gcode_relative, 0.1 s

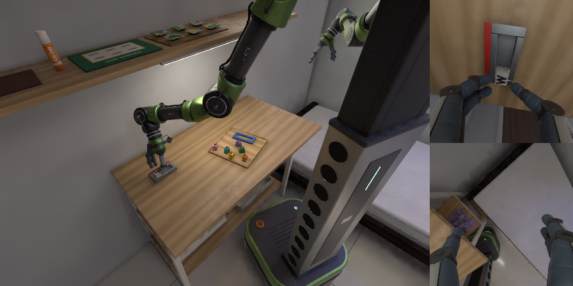R 599 -518 250, 4 -2 -100, -24 -97 1, 126, tips 0 -75 146, 12 74 147, -12 74 147. L 326 613 69, -6 24 -97, -91 -42 -5, 30, tips 0 24 145, 12 -23 147, -12 -23 147. Base. Camera -402 592 757, 72 -26 -65, -39 -92 -6

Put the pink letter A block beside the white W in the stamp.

T2 G91 G1 X2.6 Y-14.0 Z1.3 A1.1 B-5.3 C4.5 S30.1
T2 M100 (index) 0.0 1.2 0.0
